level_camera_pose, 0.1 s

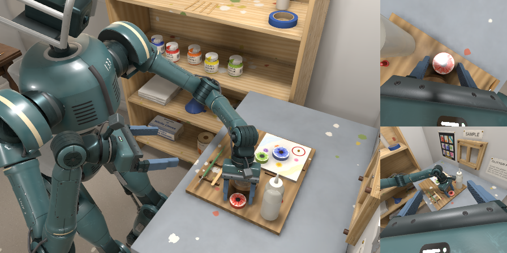R -83 556 548, 84 38 40, 44 -3 -90, 110. L 121 870 624, -8 93 -36, -98 0 20, 67. Base. Camera 1726, -2 67 74, 100 3 0
R479639387584538540544497410110 L530718406492593464402500520067 B500500500

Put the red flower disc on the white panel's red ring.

L530717406492593464402500520043
